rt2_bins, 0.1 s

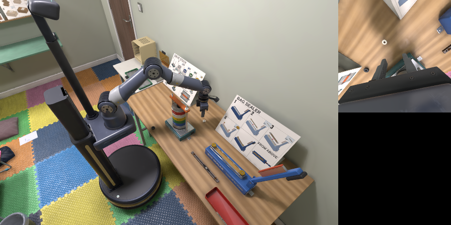R 587 -278 142, 0 0 -100, -51 -86 0, 45. Base. Camera -30 -898 1051, 34 60 -72, 83 -55 -6

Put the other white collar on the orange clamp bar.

0 136 131 112 128 129 132 151 128 128 128
